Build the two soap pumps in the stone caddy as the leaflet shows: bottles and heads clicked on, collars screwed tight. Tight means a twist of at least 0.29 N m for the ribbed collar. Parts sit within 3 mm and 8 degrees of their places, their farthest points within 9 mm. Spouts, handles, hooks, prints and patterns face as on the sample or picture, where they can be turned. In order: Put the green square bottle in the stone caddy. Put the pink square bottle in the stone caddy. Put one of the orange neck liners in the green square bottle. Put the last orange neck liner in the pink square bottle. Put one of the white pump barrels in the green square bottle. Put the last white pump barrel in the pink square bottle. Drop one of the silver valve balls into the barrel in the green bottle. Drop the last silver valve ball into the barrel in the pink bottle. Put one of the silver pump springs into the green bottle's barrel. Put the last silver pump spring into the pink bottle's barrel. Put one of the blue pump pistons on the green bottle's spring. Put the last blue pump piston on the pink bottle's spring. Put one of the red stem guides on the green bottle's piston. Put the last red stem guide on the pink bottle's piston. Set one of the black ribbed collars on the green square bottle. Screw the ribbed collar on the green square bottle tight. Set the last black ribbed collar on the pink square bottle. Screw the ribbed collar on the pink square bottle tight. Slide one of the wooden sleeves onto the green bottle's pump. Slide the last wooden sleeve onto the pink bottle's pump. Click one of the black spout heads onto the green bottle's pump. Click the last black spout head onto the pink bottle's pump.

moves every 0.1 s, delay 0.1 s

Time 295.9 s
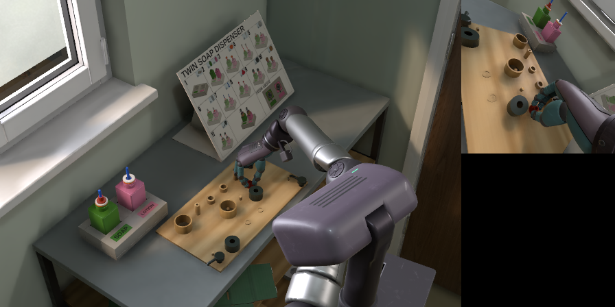C542 R514830590500600500400500495006t515536625i524558626m507556626r490540566l479539560e566756514

Rt501510497i499498499m500496498r500500499l500500499
Rt501514496i499496498m499493498r500500497l500500497
Rt501511496m499494498l501500497
Rr500500497
Rr500500497l501501497
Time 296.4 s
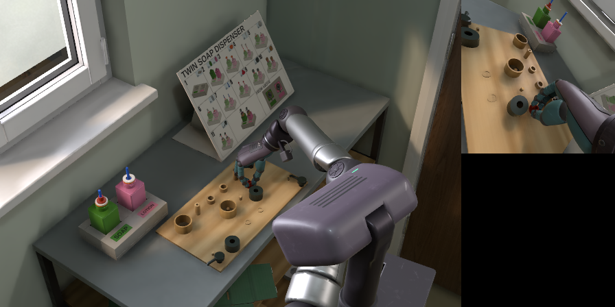C542 R514830590500600500400500495003t515538625i524558626m506556626r490540564l479539557e566756514

hold
Rr500500497
Ri499495498r500500497l500500498
hold
hold
